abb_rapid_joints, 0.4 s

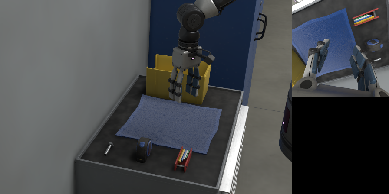R joints -28 38 85 0 58 62, 508 253 189, 0 -1 -100, 55 83 0, 62. Torso joints 209. Camera 254 1658 918, 23 -85 -47, -96 -28 4
MoveAbsJ [-28.1,37.8,84.6,-0.5,57.6,61.7], vmax, fine, tool0;
g_MoveTo 62.5;
Set_torso [209.5];

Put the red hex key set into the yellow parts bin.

MoveAbsJ [-33.8,42.0,81.5,0.1,56.3,85.0], vmax, fine, tool0;
